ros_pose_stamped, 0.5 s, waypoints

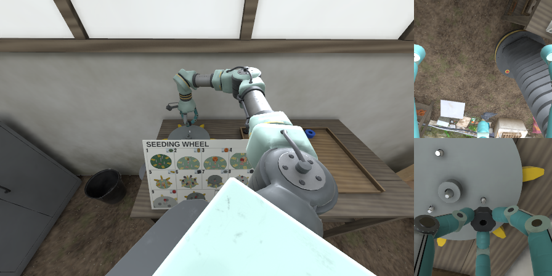R 545 -460 944, 0 0 -100, 50 -87 0, 25, tips 0 -21 147, 19 11 147, -17 10 147. L 496 190 1209, 0 0 -100, 0 -100 0, 142, tips 0 82 147, 71 -41 147, -71 -41 147. Base. Head -50 46. Camera 79 -63 1445, 44 -53 -72, -77 -64 0
right_pose: {position: {x: 0.5448, y: -0.4605, z: 0.9437}, orientation: {x: -0.966, y: -0.259, z: 0.001, w: 0.000}}
right_gripper: {position: 0.0254}
right_thumb: {thumb_x: 0.0000, thumb_y: -0.0207, thumb_z: 0.1469}
right_index: {index_x: 0.0187, index_y: 0.0106, index_z: 0.1470}
right_middle: {middle_x: -0.0171, middle_y: 0.0101, middle_z: 0.1468}
left_pose: {position: {x: 0.4965, y: 0.1896, z: 1.2088}, orientation: {x: -1.000, y: 0.000, z: 0.001, w: 0.000}}
left_gripper: {position: 0.1421}
left_thumb: {thumb_x: 0.0000, thumb_y: 0.0820, thumb_z: 0.1466}
left_index: {index_x: 0.0711, index_y: -0.0411, index_z: 0.1465}
left_middle: {middle_x: -0.0711, middle_y: -0.0410, middle_z: 0.1465}
base: {forward: 0.0000, left: 0.0000, turn_left: 0.000}
head: {pan: -0.873, tilt: 0.802}

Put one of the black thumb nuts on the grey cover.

right_pose: {position: {x: 0.5456, y: -0.4611, z: 0.9221}, orientation: {x: -0.920, y: -0.392, z: 0.000, w: 0.002}}
right_gripper: {position: 0.0103}
right_thumb: {thumb_x: 0.0000, thumb_y: -0.0129, thumb_z: 0.1437}
right_index: {index_x: 0.0103, index_y: 0.0042, index_z: 0.1430}
right_middle: {middle_x: -0.0097, middle_y: 0.0051, middle_z: 0.1432}
left_pose: {position: {x: 0.4962, y: 0.1893, z: 1.2090}, orientation: {x: -1.000, y: 0.000, z: 0.001, w: 0.000}}
base: {forward: 0.0001, left: 0.0000, turn_left: 0.000}
